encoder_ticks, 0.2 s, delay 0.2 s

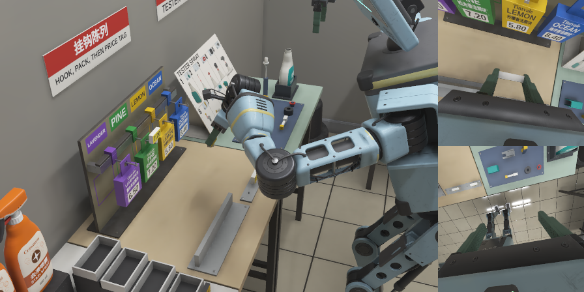R joints 3 134 56 111 -42 96 -127, 357 -243 445, 0 0 -100, 0 -100 0, 110. L joints 95 37 -64 105 54 -93 58, 587 180 203, 48 -1 -88, -1 -100 0, 49. Torso joints 437. Base. Camera 127 1355 997, 29 -78 -55, -94 -34 -2
2077,3575,2685,3308,1568,3141,603,110,3134,2468,1316,3241,2664,991,2708,49,437,0,0,2048

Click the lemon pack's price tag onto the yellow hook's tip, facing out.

2079,3575,2686,3307,1569,3142,603,110,3241,2380,1326,3013,2694,1008,2580,39,436,0,0,2048
